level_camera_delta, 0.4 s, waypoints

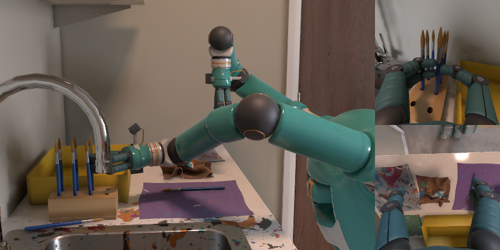R 100 236 1387, 1 100 0, 11 0 -99, 126, tips 0 -75 146, 12 74 147, -12 74 147. L -237 288 1062, -93 2 -37, -37 0 93, 5, tips 0 13 129, 12 -10 130, -12 -10 131. Base. Camera 412, 0 18 98, 100 1 0

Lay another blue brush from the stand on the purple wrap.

R500500500 L503439501500500499496t500498499i500502499m500502499 B500500500
